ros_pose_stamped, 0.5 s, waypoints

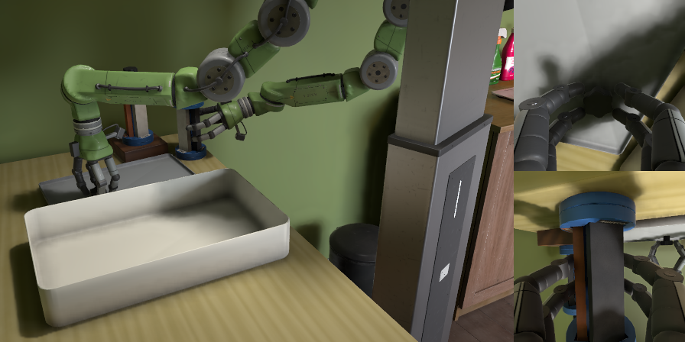R 536 163 79, 53 79 -31, -83 55 0, 46, tips 19 -32 146, 18 30 146, -18 32 146, -18 -31 146. L 470 508 35, -1 -1 -100, -100 -4 1, 36, tips 19 26 147, 18 -26 147, -18 -26 147, -18 26 147. Base. Camera -529 1033 580, 62 -66 -42, -73 -68 0
right_pose: {position: {x: 0.5356, y: 0.1628, z: 0.0793}, orientation: {x: -0.381, y: 0.713, z: 0.279, w: 0.518}}
right_gripper: {position: 0.0461}
right_thumb: {thumb_x: 0.0185, thumb_y: -0.0324, thumb_z: 0.1460}
right_index: {index_x: 0.0184, index_y: 0.0298, index_z: 0.1463}
right_middle: {middle_x: -0.0184, middle_y: 0.0323, middle_z: 0.1459}
right_ring: {ring_x: -0.0184, ring_y: -0.0313, ring_z: 0.1460}
left_pose: {position: {x: 0.4701, y: 0.5077, z: 0.0352}, orientation: {x: 0.721, y: -0.693, z: 0.001, w: 0.006}}
left_gripper: {position: 0.0356}
left_thumb: {thumb_x: 0.0185, thumb_y: 0.0257, thumb_z: 0.1468}
left_index: {index_x: 0.0184, index_y: -0.0259, index_z: 0.1466}
left_middle: {middle_x: -0.0184, middle_y: -0.0258, middle_z: 0.1467}
left_ring: {ring_x: -0.0184, ring_y: 0.0256, ring_z: 0.1466}
base: {forward: 0.0000, left: 0.0000, turn_left: 0.000}

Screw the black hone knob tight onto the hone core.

right_pose: {position: {x: 0.5354, y: 0.1625, z: 0.0802}, orientation: {x: -0.382, y: 0.714, z: 0.278, w: 0.517}}
right_gripper: {position: 0.0313}
right_thumb: {thumb_x: 0.0184, thumb_y: -0.0124, thumb_z: 0.1401}
right_index: {index_x: 0.0184, index_y: -0.0008, index_z: 0.1348}
right_middle: {middle_x: -0.0184, middle_y: 0.0016, middle_z: 0.1364}
right_ring: {ring_x: -0.0184, ring_y: -0.0010, ring_z: 0.1356}
left_pose: {position: {x: 0.4708, y: 0.5078, z: 0.0339}, orientation: {x: 0.720, y: -0.694, z: 0.001, w: 0.004}}
left_gripper: {position: 0.0183}
left_thumb: {thumb_x: 0.0185, thumb_y: 0.0137, thumb_z: 0.1468}
left_index: {index_x: 0.0184, index_y: -0.0149, index_z: 0.1465}
left_middle: {middle_x: -0.0184, middle_y: -0.0138, middle_z: 0.1467}
left_ring: {ring_x: -0.0184, ring_y: 0.0147, ring_z: 0.1466}
base: {forward: -0.0002, left: 0.0000, turn_left: 0.000}
